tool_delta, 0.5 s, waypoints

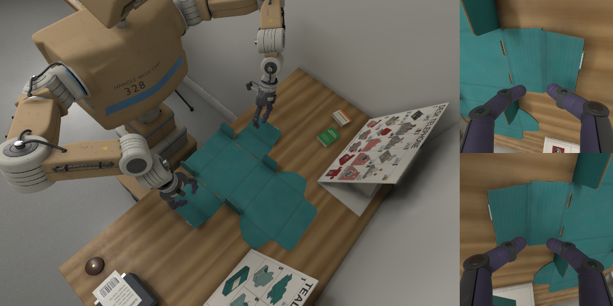R -63 821 270, 32 95 6, 60 -25 76, 25, tips 0 -21 146, 0 21 147. L 189 822 570, 1 95 -32, 64 24 73, 25, tips 0 21 146, 0 -21 147. Base. Camera 1755, 7 88 47, 100 -8 0

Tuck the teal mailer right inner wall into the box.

R503466523489500501499t500500500i500500500 L496528478515501498499t500500500i500499500 B500500500
